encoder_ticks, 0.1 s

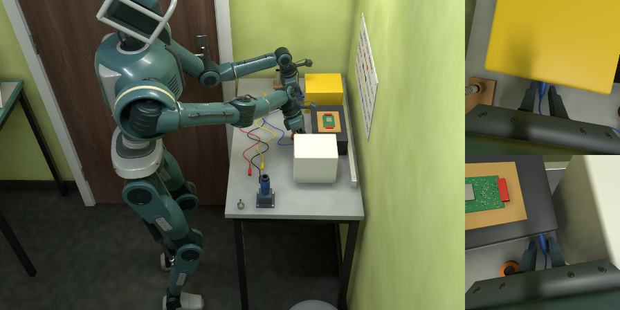R joints 71 -12 -109 38 -120 72 -108, 585 -6 47, 34 -32 -88, -20 -94 27, 24. L joints 38 7 0 60 8 -78 -16, 624 280 46, 33 -3 -94, -21 -98 -5, 24. Torso joints 477. Base. Camera 204 -1385 1376, 5 72 -70, 99 -13 -6
2859,1912,810,2479,688,2869,820,24,2480,2124,2052,2725,2139,1157,1862,24,477,0,0,2048

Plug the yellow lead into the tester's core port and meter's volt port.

2864,1916,811,2500,686,2886,862,24,2477,2121,2054,2738,2130,1149,1881,24,477,0,0,2048
